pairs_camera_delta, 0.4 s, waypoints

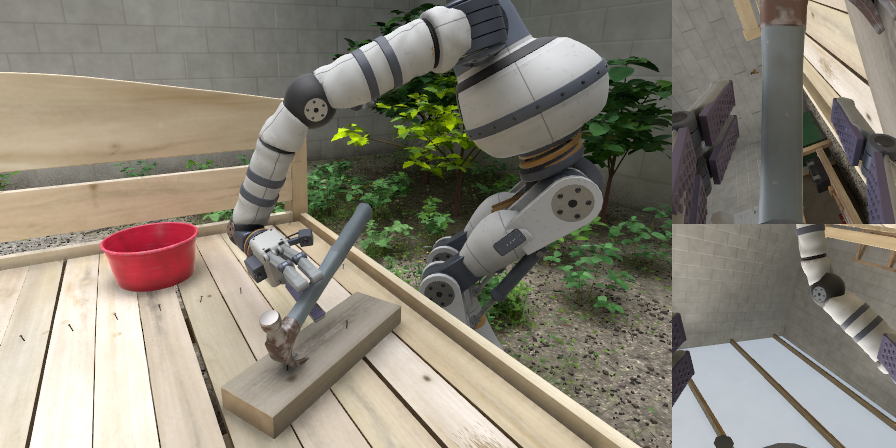R 13 -329 1169, -41 38 -83, 90 34 -28, 120. L -39 110 683, 57 43 -70, 15 78 60, 66. Camera 470, -1 -94 -33

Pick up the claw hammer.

R: position x=+0 y=+0 z=+0 | L: position x=+17 y=-23 z=+23 rotation rx=+7.1 ry=-14.4 rz=+7.3
